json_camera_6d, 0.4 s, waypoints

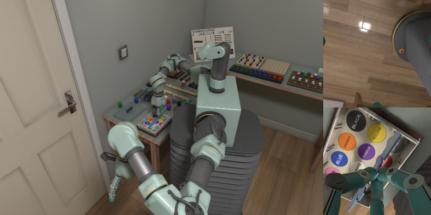R -15 42 1429, 3 78 63, 82 34 -46, 0, tips 0 -10 146, 6 3 146, -6 3 146. L -106 273 810, 2 80 60, -18 -59 79, 142, tips 0 82 147, 71 -41 147, -71 -41 147. Base. Camera 966, -2 -80 -60
{"right": {"position": [-0.015, 0.042, 1.429], "rotation": [0.568, -0.526, 0.633, 0.823, 0.340, -0.456], "gripper": 0.000, "thumb": [0.000, -0.010, 0.146], "index": [0.006, 0.003, 0.146], "middle": [-0.006, 0.003, 0.146]}, "left": {"position": [-0.106, 0.273, 0.810], "rotation": [-0.983, 0.126, -0.133, -0.182, -0.587, 0.789], "gripper": 0.142, "thumb": [0.000, 0.082, 0.147], "index": [0.071, -0.041, 0.147], "middle": [-0.071, -0.041, 0.147]}, "base": [0.000, 0.000, 0.000]}

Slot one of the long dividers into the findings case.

{"right": {"position": [-0.015, 0.049, 1.433], "rotation": [0.569, -0.523, 0.634, 0.822, 0.338, -0.459], "gripper": 0.001, "thumb": [0.000, 0.005, 0.138], "index": [-0.006, -0.008, 0.136], "middle": [0.005, -0.009, 0.137]}, "left": {"position": [-0.106, 0.273, 0.810], "rotation": [-0.983, 0.127, -0.133, -0.182, -0.586, 0.790], "gripper": 0.142, "thumb": [0.000, 0.082, 0.147], "index": [0.071, -0.041, 0.147], "middle": [-0.071, -0.041, 0.147]}, "base": [0.000, 0.000, 0.000]}
